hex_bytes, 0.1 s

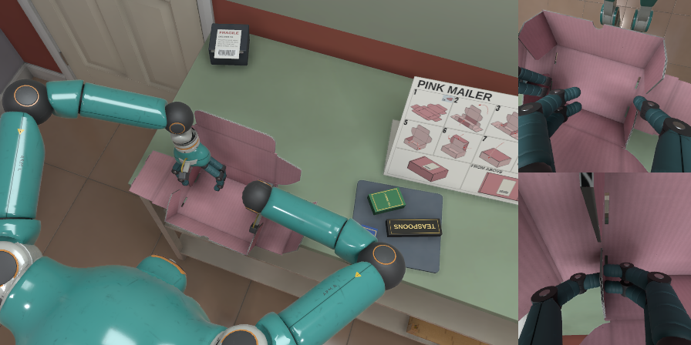R 5 1194 489, 12 95 30, -93 1 36, 0, tips 0 -10 128, 12 5 131, -12 5 129. L -170 1118 523, 13 97 -23, -97 17 17, 74, tips 0 51 146, 12 -41 143, -12 -40 142. Base. Camera 1232, -2 90 44, 100 2 0

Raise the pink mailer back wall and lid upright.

800800800800800800FFF80080080080080080080080080081483A7E788C87D7838F28007DB7D98008347E38008307EB800800800
